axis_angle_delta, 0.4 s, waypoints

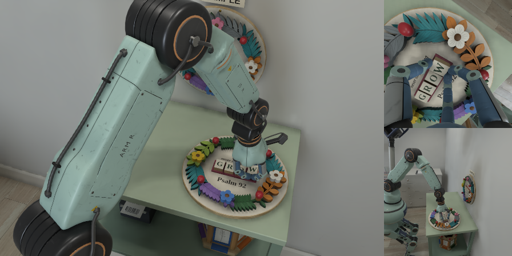R 415 -263 41, 12 -16 -98, -99 -1 -12, 23, tips 0 -42 147, 8 3 146, -7 3 146. Base. Camera -280 -272 812, 72 19 -67, 29 -96 4

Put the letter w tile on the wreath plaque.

position: -0.1 0.3 -0.5; rotation: 0.88 -0.24 -0.40 1.2; gripper: 0.8; thumb: 0.0 0.7 -0.1; index: -0.2 -0.5 -0.2; middle: 0.2 -0.5 -0.2
base: 0.0 0.0 0.0
